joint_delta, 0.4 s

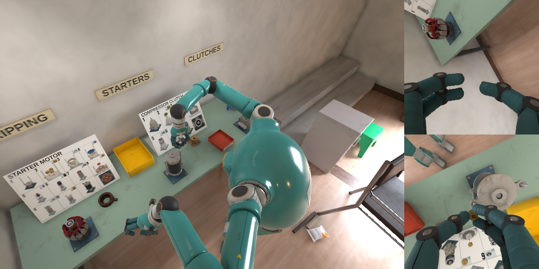R joints 112 48 -70 104 -79 94 -137, 441 -41 231, 3 1 -100, 78 62 2, 3, tips 0 -11 145, 12 9 146, -12 9 147. L joints 77 120 -57 138 -109 66 -107, 425 432 242, 54 27 -79, -76 -25 -60, 20, tips 0 19 130, 12 -18 131, -12 -18 131. Torso joints 440. Base. Camera 100 606 1087, 22 -65 -73, -95 -32 0

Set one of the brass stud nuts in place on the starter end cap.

R491481494486498496492497t500505498i500495498m500497499 L500501499500500498499500t500500500i500499500m500500500 B500500500
